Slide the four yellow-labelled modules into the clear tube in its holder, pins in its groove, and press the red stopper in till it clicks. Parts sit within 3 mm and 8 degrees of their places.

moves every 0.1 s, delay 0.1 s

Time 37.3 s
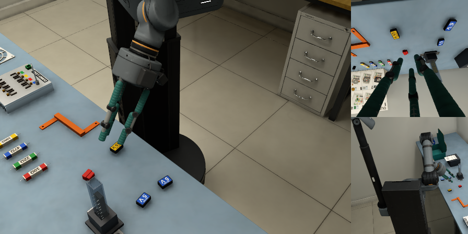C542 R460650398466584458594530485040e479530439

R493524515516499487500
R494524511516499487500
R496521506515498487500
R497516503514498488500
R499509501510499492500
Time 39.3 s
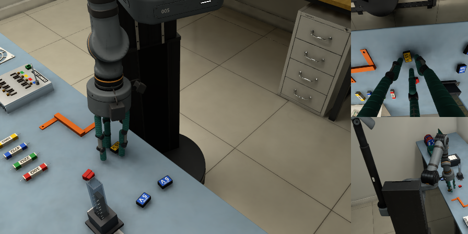C542 R457670403491599489599508492040e461539423

R500501500
R500501500500500500460
hold
hold
hold
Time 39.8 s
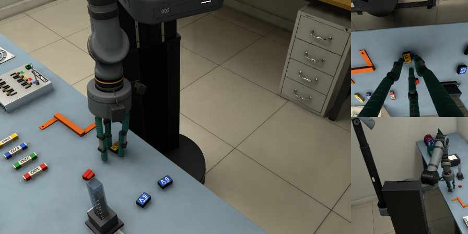C542 R457670403492599489599507492027e461539423

hold
hold
hold
hold
hold
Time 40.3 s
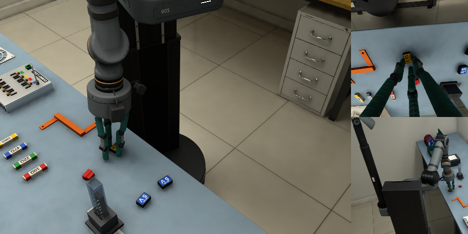C542 R457670403492599489599508492024e461539423

hold
R500496499497500502500
R500490499493501505500
R501481499489501508500
R502474497487501511500
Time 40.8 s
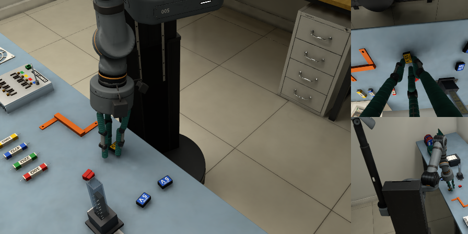C542 R457665402485597479599513490024e464537431

R502471494486502512500
R502470490486502512500
R501470487486502512500
R502471485486502512500
R502472483486502513500
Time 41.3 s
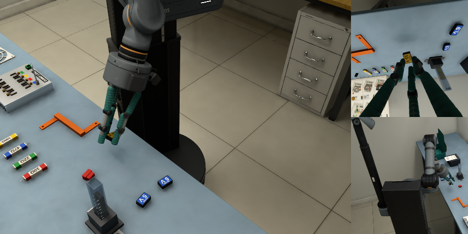C542 R458649397464582455593530480024e477531442

R502473481485502513500
R503476480485502513500
R503477479485502513500
R502478477485502513500
R502480475486501512500
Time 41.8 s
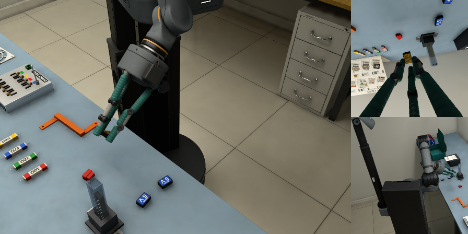C542 R459635385446556438584544467024e490536442

R502482474486501512500
R502483474485502512500
R502485473485501513500
R503487471485501513500
R502489470485501512500
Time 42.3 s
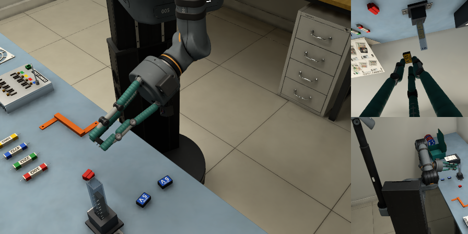C542 R461626371435524428572550451024e500551433

R502491470485501512500
R502496471485501513500
R502500473486501512500
R501504479489500510500
R500505486492500507500
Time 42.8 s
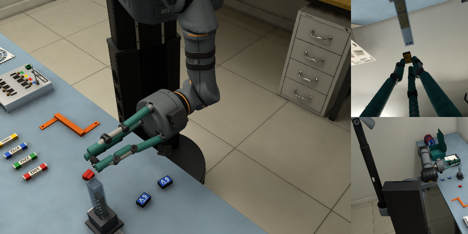C542 R462624356430491429559549436024e503574422

R500505493495499504500
R500504496498499502500
hold
hold
hold
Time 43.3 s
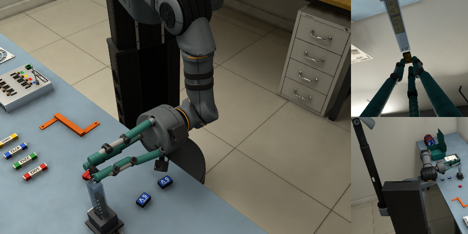C542 R462626354431485429558548434024e503580420

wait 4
R499501500
R499502499500500499500
R499504498
R499505499
R500506500501500500500
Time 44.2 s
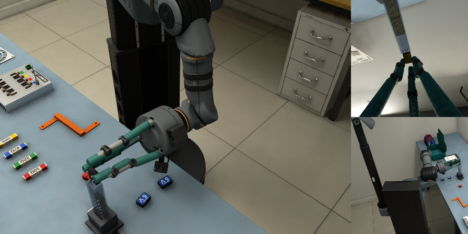C542 R462627353431486429558548434024e503581419

R500506500
R500505500
R500505500
R500505500
R500506500
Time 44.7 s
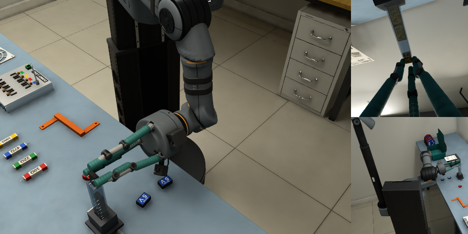C542 R462630353431486429558548434024e503584419

R500505500500500500516
hold
hold
hold
hold
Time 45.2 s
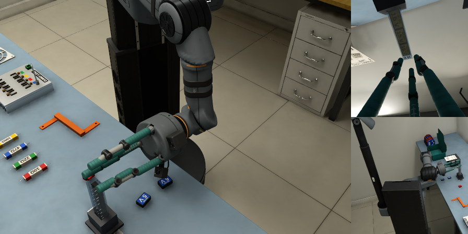C542 R462631353431486429558548434040e503585419

hold
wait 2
R501499502501502497506
R503499505501504493500
R505498510501506488500
R506498514502509485500
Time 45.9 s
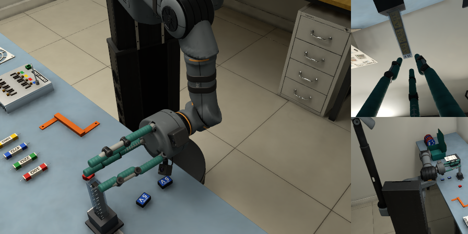C542 R463631356426494432559543432046e505579420

R506498518503510484500
R505500520503510484500
R501503520503510484500
R499504520502510484500
R497506520502510485500
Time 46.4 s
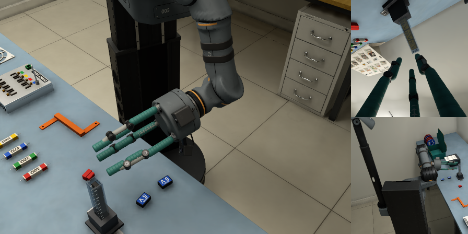C542 R464632366418521447557529423046e507564425

R496507519503510484500
R493509518503510484500e482480508
R492510517503510484500
R490511516503510484500
R490512515502510484500
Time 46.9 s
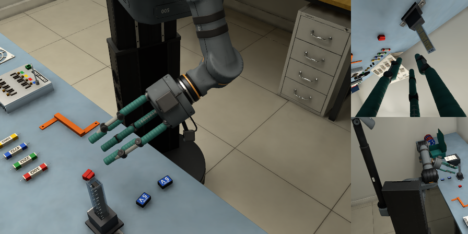C542 R461637376420548464549518415046e498553429

R489513514502509484500
R488513513503509484500
R487514512503510484500
R487515511503510484500
R487516510503510484500
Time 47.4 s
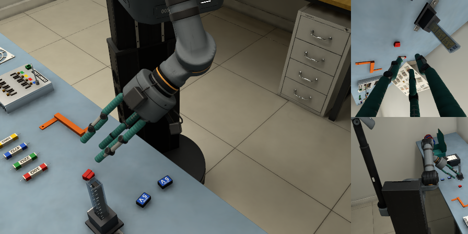C542 R454644383433571481537510407046e485546430

R487516509502509484500
R486517507502509484500
R486517506503510484500
R487517504503510484500
R488518502502509484500
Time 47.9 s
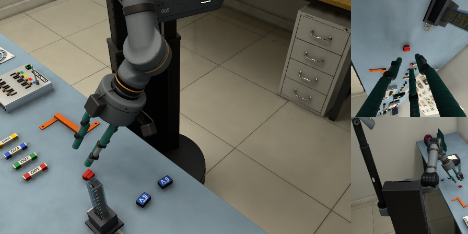C542 R447654387454589496521506402046e469544428

R488518501502509484500
R489516499502509484500
R492513498502509484500
R494510498502509485500
R497506498501506489500
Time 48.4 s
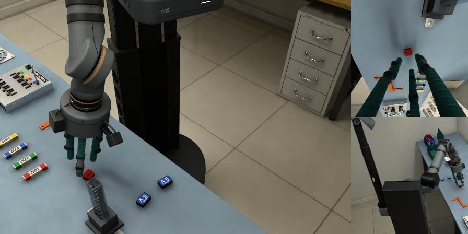C542 R442662386482598506505507400046e453547424

R499503499501503494500
hold
hold
hold
hold
hold
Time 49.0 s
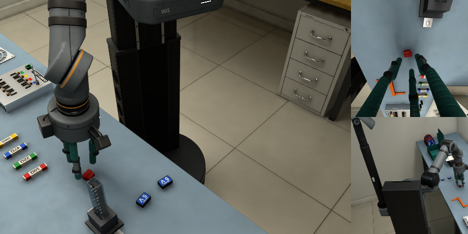C542 R442663386487599507503507400046e450548423

hold
R500504500
R500509501
R500512501
R500513500
R500512500
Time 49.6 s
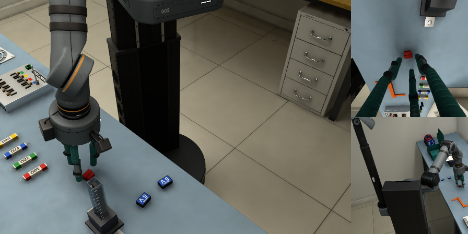C542 R442667387487599507503508400046e450551421

R500509499
hold
R500501500
hold
R500501500500500500460
R500501500500500500460
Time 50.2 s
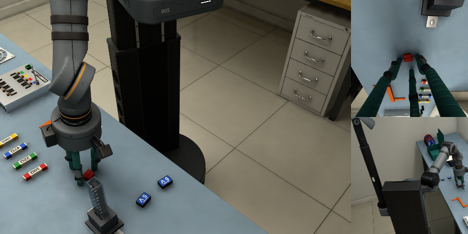C542 R442670386487599507503507400046e450553421

R500501500500500500460
R499500500500500500460
hold
hold
hold
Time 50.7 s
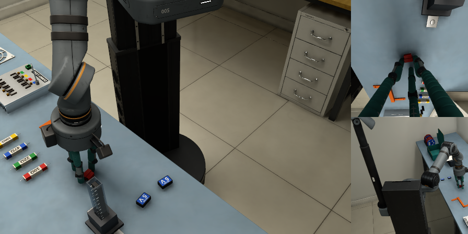C542 R441670387488599507503507400030e450553421

hold
hold
hold
R501497499499498503500
R501493499499495508500
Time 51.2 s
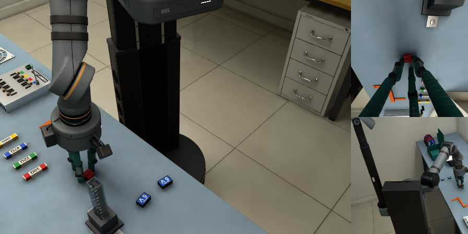C542 R441670387487599507503507400029e451552421

R502487499498493512500
R503482499498491515500
R502477497498490517500
R503475496498490518500
R504476495498490518500
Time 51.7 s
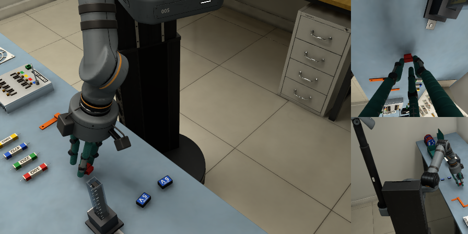C542 R442660385463593498517505402029e464547425

R504476494498490517500e525500509
R505476493498490517500e525500508
R505476493497490517500
R506477492497490517500
R506478491498490518500
